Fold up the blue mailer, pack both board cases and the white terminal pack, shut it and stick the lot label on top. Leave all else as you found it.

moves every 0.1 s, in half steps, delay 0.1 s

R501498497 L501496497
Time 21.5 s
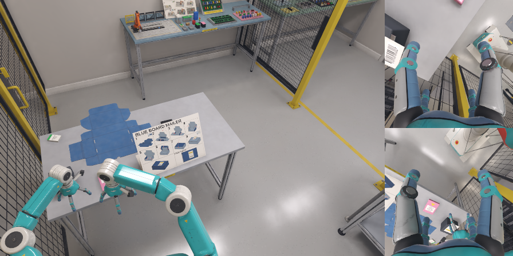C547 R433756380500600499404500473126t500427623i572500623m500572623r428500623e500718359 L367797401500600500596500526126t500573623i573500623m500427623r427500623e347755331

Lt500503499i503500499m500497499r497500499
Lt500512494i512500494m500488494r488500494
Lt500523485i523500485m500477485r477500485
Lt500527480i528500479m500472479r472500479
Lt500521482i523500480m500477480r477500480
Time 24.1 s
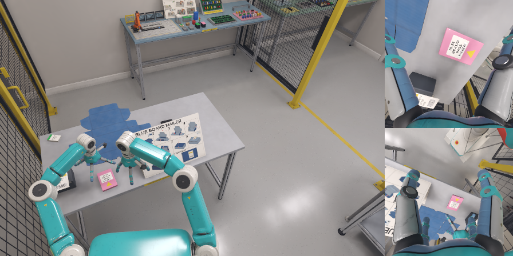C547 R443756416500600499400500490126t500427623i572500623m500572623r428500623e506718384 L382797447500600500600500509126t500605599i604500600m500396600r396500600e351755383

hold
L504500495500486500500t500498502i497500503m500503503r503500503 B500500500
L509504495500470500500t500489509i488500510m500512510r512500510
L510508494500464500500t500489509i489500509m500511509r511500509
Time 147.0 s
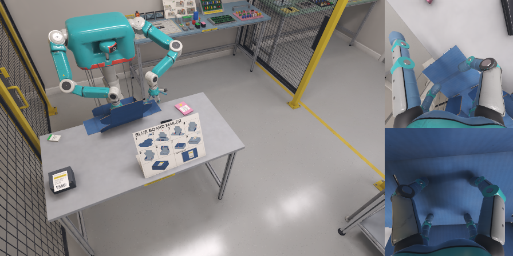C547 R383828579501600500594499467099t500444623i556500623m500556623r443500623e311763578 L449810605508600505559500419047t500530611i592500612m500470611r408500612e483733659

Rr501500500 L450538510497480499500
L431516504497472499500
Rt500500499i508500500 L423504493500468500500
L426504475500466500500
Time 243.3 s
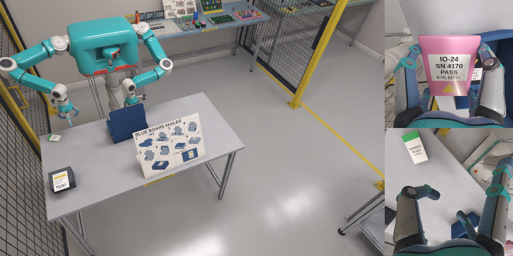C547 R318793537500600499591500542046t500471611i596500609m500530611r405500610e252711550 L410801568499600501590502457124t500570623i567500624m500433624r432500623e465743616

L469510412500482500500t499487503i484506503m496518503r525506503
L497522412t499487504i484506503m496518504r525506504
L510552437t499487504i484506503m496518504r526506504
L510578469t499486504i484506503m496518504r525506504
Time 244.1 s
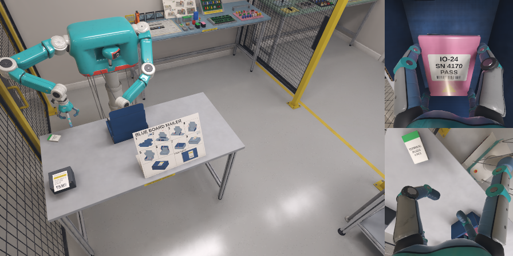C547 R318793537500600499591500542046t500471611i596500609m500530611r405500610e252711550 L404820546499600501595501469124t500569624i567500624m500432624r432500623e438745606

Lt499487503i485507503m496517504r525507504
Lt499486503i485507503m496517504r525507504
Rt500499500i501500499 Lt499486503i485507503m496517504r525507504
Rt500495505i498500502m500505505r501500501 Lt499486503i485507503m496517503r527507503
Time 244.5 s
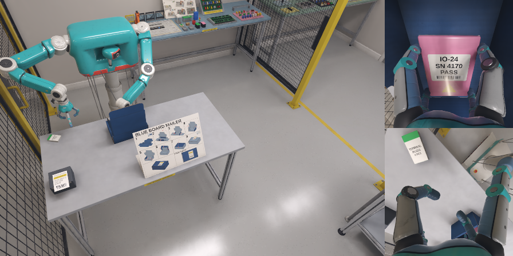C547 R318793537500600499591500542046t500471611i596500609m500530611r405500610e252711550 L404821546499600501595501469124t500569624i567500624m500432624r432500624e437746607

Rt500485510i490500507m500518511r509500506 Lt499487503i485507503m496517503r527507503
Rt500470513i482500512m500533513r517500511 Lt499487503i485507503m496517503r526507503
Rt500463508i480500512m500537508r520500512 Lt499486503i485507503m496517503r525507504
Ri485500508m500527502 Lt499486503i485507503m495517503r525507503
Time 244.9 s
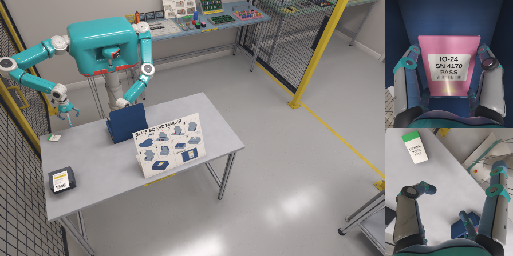C547 R318793537500600499591500542075t500457621i587500615m500545622r413500615e252711550 L404821546499600501595501469124t500569624i567500624m500432624r432500624e437746607

Rt500484498 Lt499486503i485507503m495517503r525507503
Lt499486503i485507503m495517504r525507504
Rt500498499m500501499 Lt499486503i485507503m495517504r525507504
R497498499500502500500t500504500i495500500m500496499r505500500 Lt499490503i489503503m497513503r519505504
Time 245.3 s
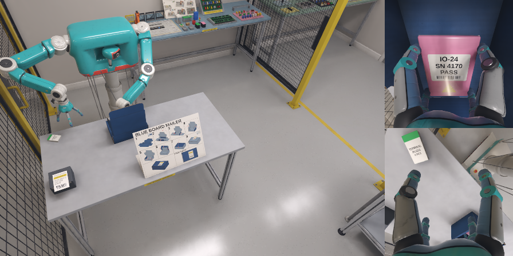C547 R318793537500600499591500542126t500428623i573500623m500572624r426500623e252711550 L404821546499600501595501469124t500569624i567500624m500432624r432500623e437746607

R483506494500508500500t500513500i488500500m500489499r513500500 Lt500497501i496502501m499504501r506502502
R470516487500514500500m500489500 Lt500501500i501500500m500499500r499500500
R463520484500518500500t500510500i489500500m500489500r510500500 Lt500502500i502500500m500498500r498500500
R460520481500520500500t500505500i496500500m500495500r503500500 Lt500503500i503500500m500497500r498500500
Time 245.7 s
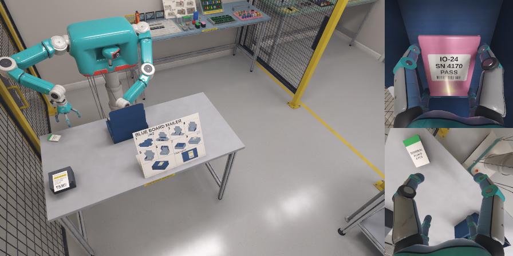C547 R315795535500600499593500537112t500438623i563500624m500563623r437500624e251711551 L404821546499600501595501469126t500571623i568500624m500431624r430500623e437746607

R461520483500520500500t500500501i496500500m500496500r504500500 Lt500503499i504500499m500496499r497500499
R462520482499518498500t500498500 L498488501t500507497i508500497m500492497r493500497
R462518482500518500500t500499500 L498454501t500505497
R462518482500520500500t500502500 L499420507m500495498
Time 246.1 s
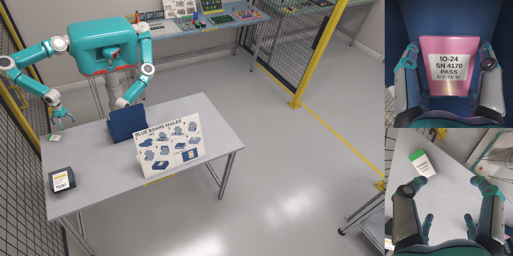C547 R307800531500600500597500523103t500441624i558500623m500557623r442500624e247711554 L404820546499600501595501469126t500575622i573500623m500426623r427500622e437746606

R462520482500520500500t500507500i489500500m500489500r510500500 L499416531
R462520482500518500500t500502500i499500500m500499500r500500499 L497430559m500500499
R463518484498518501500t500507500i489500500m500489500r510500500 L498452582
R462518485498520501500t500498500i505500500m500505500r495500500 L505470594
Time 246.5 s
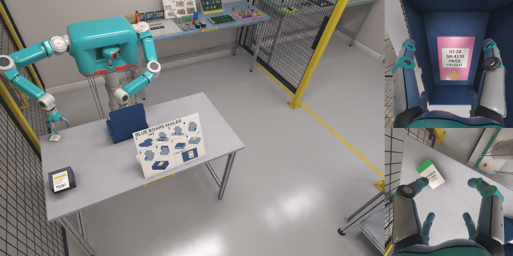C547 R299805527500600500600500509093t500445624i552500624m500552623r448500624e245711556 L404805552499600500595501469126t500579620i578500621m500422621r422500620e450742607

R462520482499520498500r496500500 L527482593
R465518483499518498500 L551490582
R478510489500510500500 L568494572
L578496566t500494503i495500503m500503502r504500503
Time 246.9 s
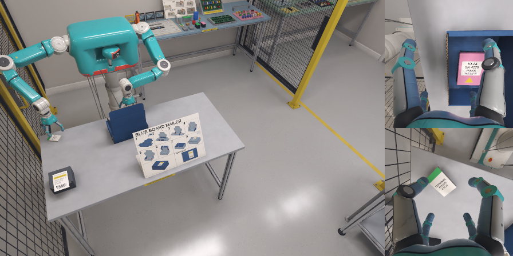C547 R291809523500600499600500495098t500444624i555500624m500555624r444500624e244712558 L409800570499600500595501469126t500579620i578500621m500422620r422500620e465744617

L583492559r505500503
L584488551m500503502
L588480538t500500499i495500502m500501501r505500502
L592472524t500495501i487500504m500510503r513500504
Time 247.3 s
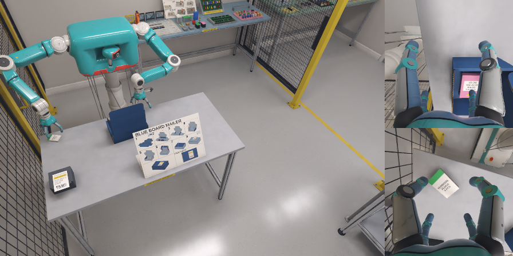C547 R290810523500600500600500493100t500443624i556500624m500556623r444500623e244712558 L427799583499600500595501469126t500573623i574500623m500425622r426500623e481742631

L595466518t500500501i499500500m500502501r501500500
L586468514t500495502i491500503m500510504r509500503
L553478509t500502500i506500498m500498500r494500498
L518490504
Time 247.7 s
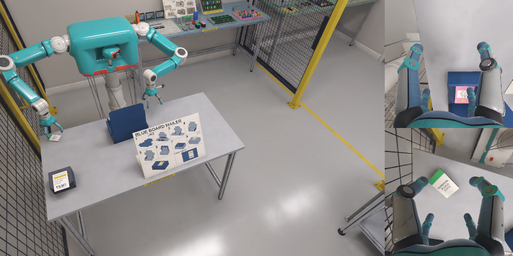C547 R290810523500600500600500493100t500443624i556500624m500556623r444500623e244712558 L446793587499600500595501469126t500572624i568500625m500429624r432500625e492734643

hold
hold
hold
hold
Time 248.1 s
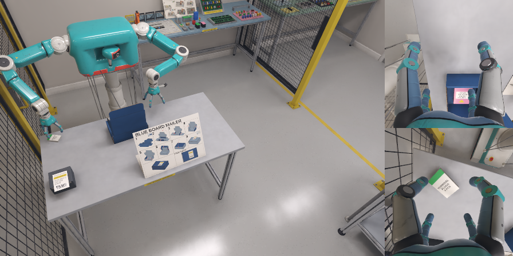C547 R290810522500600500600500493100t500443624i556500624m500556623r444500623e244712558 L449792587499600501595501469126t500573623i572500624m500428624r428500623e494733644

R499496503
hold
hold
hold
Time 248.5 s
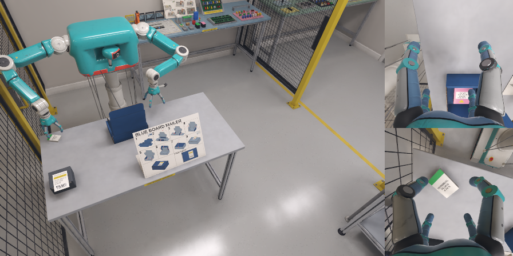C547 R290810523500600499600500493100t500443624i556500624m500556623r444500623e243712558 L449792587499600501595501469126t500573623i572500624m500428624r427500623e493733644

R487522493500504500500
R476544486500508500500
R480554488
R493552495
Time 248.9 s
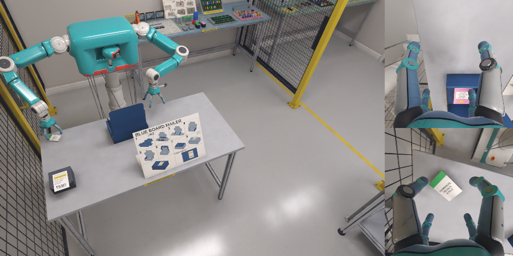C547 R288813522500600500600500491100t500443624i556500624m500556623r444500623e244715557 L449792587499600500595501469126t500573623i572500624m500428624r427500623e493733644

R500550500
R501546502
R499528503
R498508501
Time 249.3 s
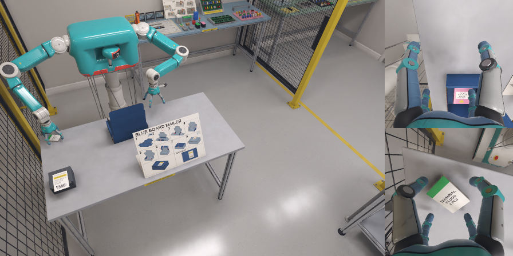C547 R287826521500600500599500490100t500443624i556500624m500556623r444500623e247723556 L449792587499600501595501469126t500573623i572500624m500428624r427500623e493733644

R498498501
Rt500505500i497500500m500497500r504500500
Rt500513500i489500500m500489500r511500500
Rm500489500r511500500
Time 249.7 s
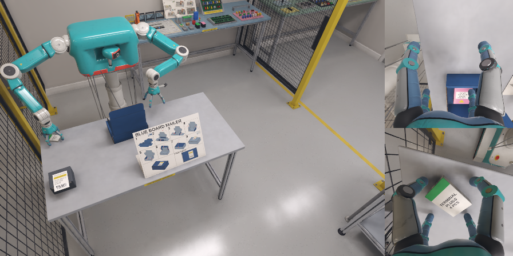C547 R287827521500600500599500490099t500444624i556500624m500556623r444500623e247723556 L449792587499600501595501469126t500573623i572500624m500428624r427500623e493733644

Ri489500500m500489500r511500500
Ri496500500m500496500r505500500
Rt500503500i496500500m500496500r504500500
Rt500495499i495500499m500495499r505500499
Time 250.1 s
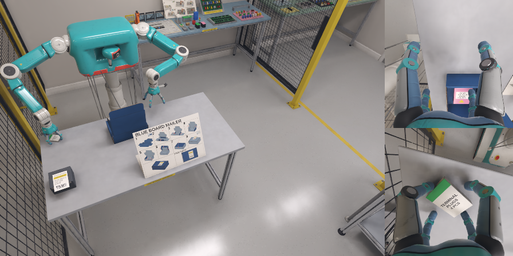C547 R287827521500600500599500490076t500456624i545500624m500545623r456500623e247723556 L449792587499600501595501469126t500573623i572500624m500428624r427500623e493733644

Rt500503499i487500498m500487498r512500498
Rt500508499i481500497m500481497r519500497
Rt500510499
R500492500t500512499i489500498m500484498r512500498
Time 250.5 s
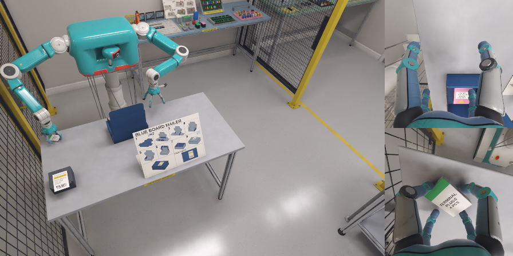C547 R287827521500600500599500490071t500454623i535500622m500539623r466500622e247723556 L449792587499600501595501469126t500573623i572500624m500428624r427500623e493733644

R500462500m500485497
R499430503r503500499
R499414503t500511498
R499420503e486446508
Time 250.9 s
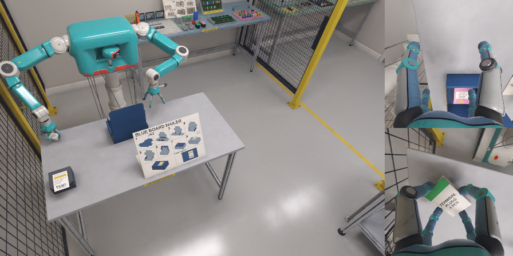C547 R286820521500600499599500490070t500455623i533500622m500538623r473500621e245718557 L449792587499600501595501469126t500573623i572500624m500428624r427500623e493733644

R499450503
R501480502
hold
hold
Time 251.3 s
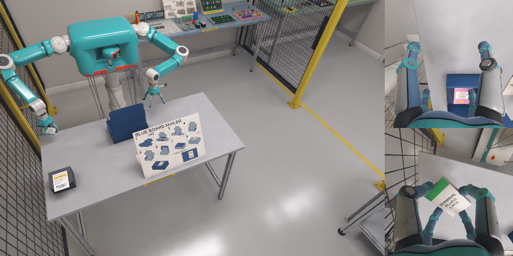C547 R287809521500600499599500490070t500455623i533500622m500538623r473500621e243711558 L449792587499600501595501469126t500573623i572500624m500428624r427500623e493733644

R540488514500494500500
R581480530500488500500
R599478536500484500500
R599478536500484500500i491499498m500484496r503499499
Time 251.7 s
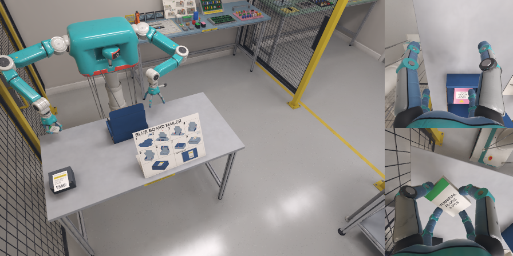C547 R295807524500600500600500494070t500455623i533500622m500538623r473500621e245712556 L449792587499600500595501469126t500573623i572500624m500428624r427500623e493733644

R599478536500484500500i491499498r503499499
R597480537500484500500i491499498r503499499
R596484540500484500500t500511499i491498498r503499499e557528463
R597488542500484500500i491498498r503499499e563526462
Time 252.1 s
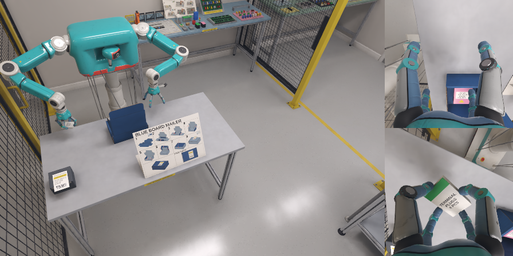C547 R316803531500600500600500506070t500455623i533500622m500538623r473500621e253717550 L449792587499600501595501469126t500573623i572500624m500428624r427500623e493733644

R596492545500484500500i491498498r503498499
R596494545500484500500i491498498r503498499
R596496545500482500500i491498498r503498499
R594496545500484500500i491498498r503498499
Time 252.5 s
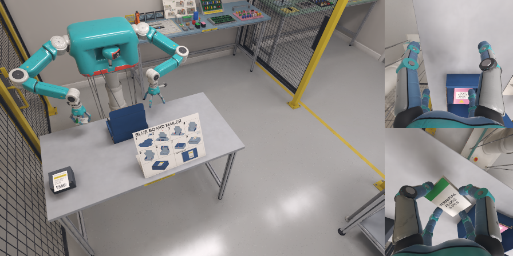C547 R337802540500600500598500518070t500455623i533500622m500538623r473500621e268724542 L449792587499600501595501469126t500573623i572500624m500428624r427500623e493733644

R596496545500484500500i491498498r503498499
R597496542499484498500i491498498r503498499
R599498536499484498500i491498498m499485496r503498499
R600498531500486500500i491497498m499485496r503498499
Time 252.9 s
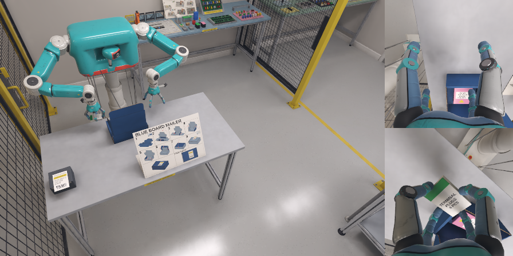C547 R358802549500600500595500530070t500455623i533500622m500538623r473500621e288731538 L449792587499600501595501469126t500573623i572500624m500428624r427500623e493733644

R602500525500488500500i491497498m499485496r503498499
R604500522500488500500i491497498m499485497r503497499
R605502519500488500500i491497498m499485497r503497499
R602502514499488498500i491497498m499485497r503497499
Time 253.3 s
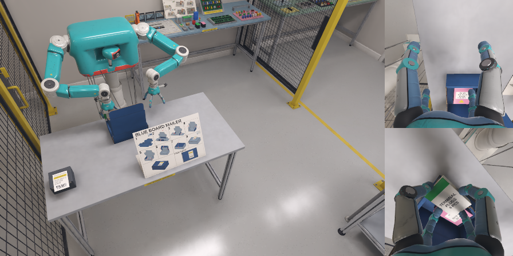C547 R380802555500600500592500539070t500455623i533500622m500538623r473500621e310735539 L449792587499600501595501469126t500573623i572500624m500428624r427500623e493733644

R595504490499492498500i491497498m499485497r503497499
R585512464499496498500i491497498m499485497r503497499
R564536455i491497498m499485497r503497499
R540556461i491497498m499485497r503497499
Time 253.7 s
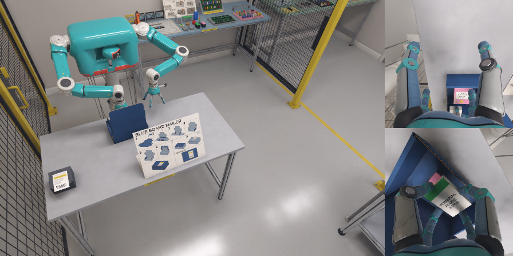C547 R400804553500600500589500545070t500455623i533500622m500538623r473500621e330736545 L449792587499600501595501469126t500573623i572500624m500428624r427500623e493733644

R517562477i491497498m499485497r503497499e531522526
R504554491i491497498m499485497r503497499
R499530498i491497498m499485497r503497499
R497510502i491497498m499485497r503497499
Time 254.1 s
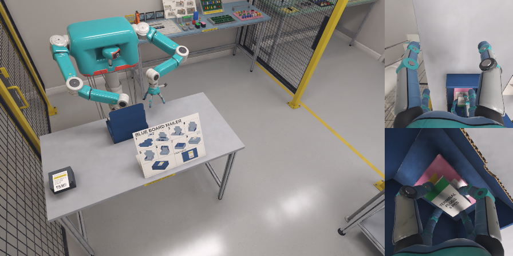C547 R406817547500600500589500545070t500455623i533500622m500538623r473500621e337740550 L449792587499600501595501469126t500573623i572500624m500428624r427500623e493733644

R498498501i491497498m499485497r503497499
Ri491497498m499485497r503497499
R498496501498500501500t500508499i493497498m499489497r503498499
Rt500503500i498499500m500496500r501499500
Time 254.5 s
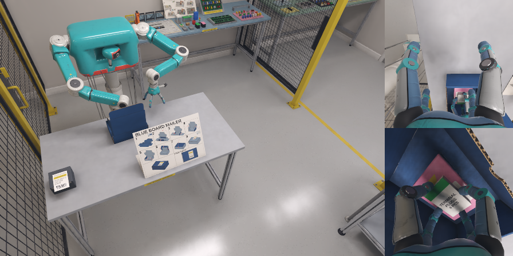C547 R406818547501600500589500545070t500455623i533500622m500538623r473500621e337741551 L449792587499600501595501469126t500573623i572500624m500428624r427500623e493733644

Rt500499500i501500500m500501500r499500500
Rt500498500i502500500m500502500r498500500
Rt500497500i503500500m500503500r496500500
Rt500496500i504500500m500504500r495500500
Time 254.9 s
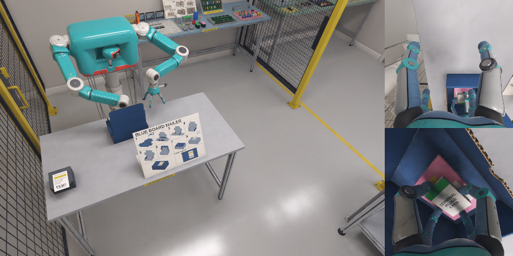C547 R406818547500600499589500545074t500453623i535500623m500540623r472500621e337741551 L449792587499600501595501469126t500573623i572500624m500428624r427500623e493733644

Rt500489500i517500501m500512500r479500502
Rt500493500r479500502
Rt500497500i514500500r482500501
Rt500503500
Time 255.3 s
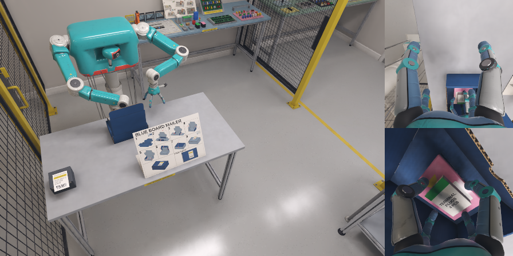C547 R406818547500600499589500545092t500444623i548500624m500550623r454500623e337741551 L449792587499600501595501469126t500573623i572500624m500428624r427500623e493733644

Rt500503500r496500500
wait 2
Rr499500500
hold
R501496502
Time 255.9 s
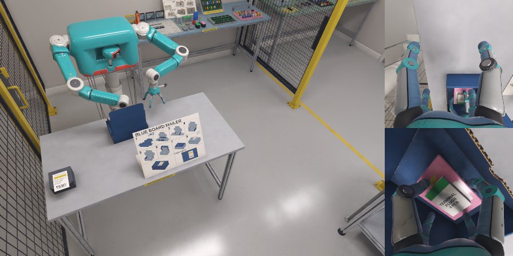C547 R406818547500600499589500545092t500447623i553500623m500552623r448500623e337741551 L449792587499600501595501469126t500573623i572500624m500428624r427500623e493733644

hold
hold
R497490502
R492456507
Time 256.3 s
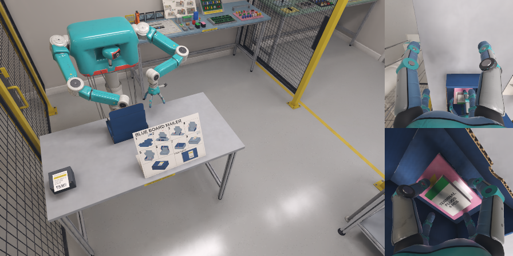C547 R406818547500600499589500545091t500447623i553500623m500552623r447500623e337741551 L449792587499600501595501469126t500573623i572500624m500428624r427500623e493733644

R486422515
R471416530
R457426545
R450432554
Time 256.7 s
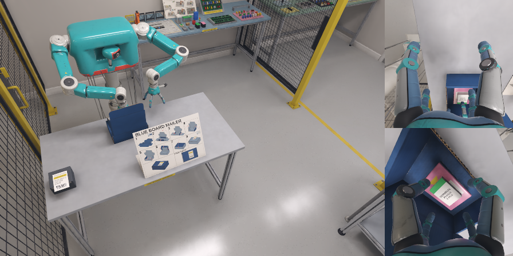C547 R402804551501600499589500545091t500447623i553500623m500552623r447500623e332735545 L449792587499600501595501469126t500573623i572500624m500428624r427500623e493733644

R448434554
R450428546499500498500
R457420538496500497500e471458477
R463414528492500498500
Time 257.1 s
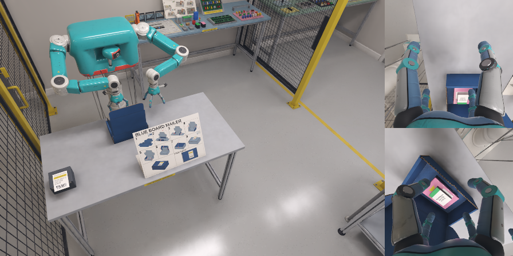C547 R391789562502600498589499545092t500447623i553500623m500552623r447500623e323730540 L449792587499600501595501469126t500573623i572500624m500428624r427500623e493733644

R467410523492500498500
R469408522492500498500
R468414520494498497500
R480446514496500497500
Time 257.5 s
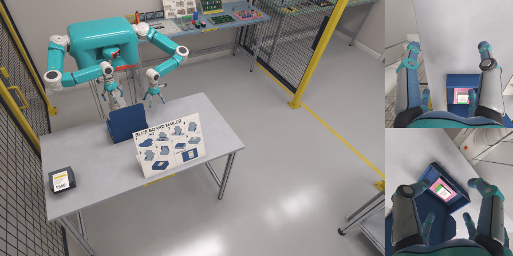C547 R384770566504600491589500545092t500447623i553500623m500552623r447500623e319719536 L449792587499600501595501469126t500573623i572500624m500428624r427500623e494733644

R492480507
R498496501
R500498500
hold
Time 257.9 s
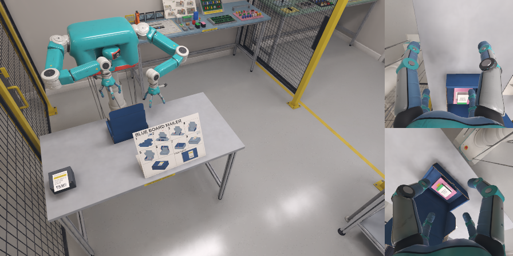C547 R382765567505599490589500545092t500447623i553500623m500552623r447500623e318715535 L449792587499600501595501469126t500573623i572500624m500428624r427500623e494733644

Rt500497501i506500500m500503501r493500500
Rt500490501i519500498m500510501r482500498
Rt500484501i531500493m500516501r467500493
Rt500485499i534500489m500517499r467500489
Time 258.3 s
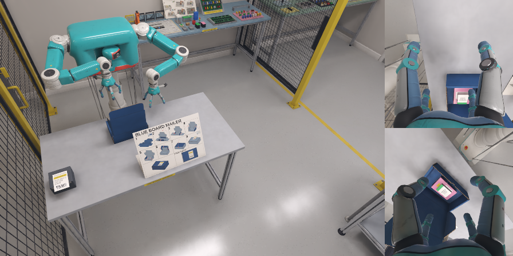C547 R382765567505599490589500545103t500441624i563500623m500558624r437500623e318715535 L449792587499600501595501469126t500573623i572500624m500428624r427500623e493733644

Rt500490499i526500488r476500489
Rt500495499i515500490
Ri507500494r492500493
Ri503500497
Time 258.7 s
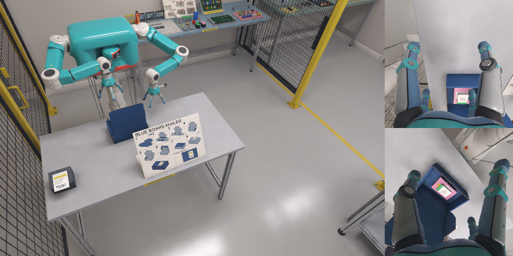C547 R382765567505599490589500545126t500428623i593500612m500572623r409500612e318715535 L449792587499600501595501469126t500573623i572500624m500428624r427500623e493733644

R503494498497498499500t500504500m500496500r496500497
R521480477494498497500t500512500i503500497m500488500
R540464452488500495500t500512500m500488500
R552456441486500492500t500510500m500489500
